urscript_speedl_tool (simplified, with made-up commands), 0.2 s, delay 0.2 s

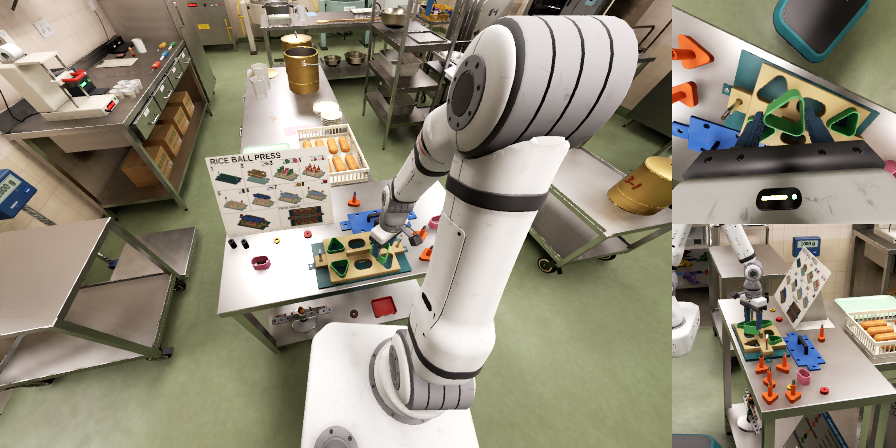R 152 624 400, -1 100 0, -76 -1 -65, 57. Camera 735, 0 78 62, 100 0 0

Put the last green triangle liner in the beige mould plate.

speedl(in_tool([0.008, -0.009, 0.020, 0.00, 0.00, 0.00]), a=5)
rq_move(129)
